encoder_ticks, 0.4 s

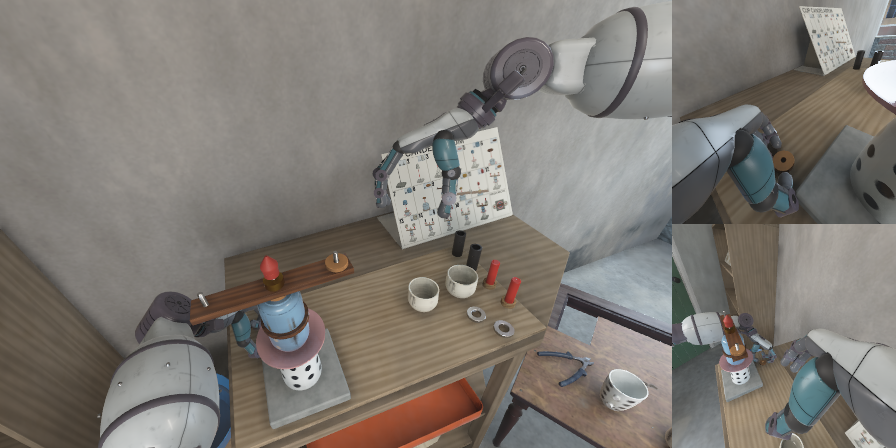R joints 108 63 -93 103 108 -49 14, 689 -213 347, -20 38 -91, 88 47 0, 88, tips 21 3 153, 34 112 154, 9 112 154. L joints 68 12 -32 39 75 -72 -38, 857 75 14, -32 -29 -90, -68 74 0, 29, tips 23 -24 133, 24 -92 135, 9 -54 93. Torso joints 534. Camera 374 142 652, 69 -41 -59, -57 -81 -10
3281,2768,986,3223,3275,1496,2209,88,21,3,153,34,112,154,9,112,154,2818,2183,1684,2488,2897,1232,1615,29,23,-24,133,24,-92,135,9,-54,93,534

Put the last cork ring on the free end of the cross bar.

3281,2769,986,3223,3276,1496,2209,89,21,3,153,34,112,154,9,112,154,2814,2182,1684,2492,2896,1236,1617,27,24,-27,133,24,-90,135,9,-54,93,534
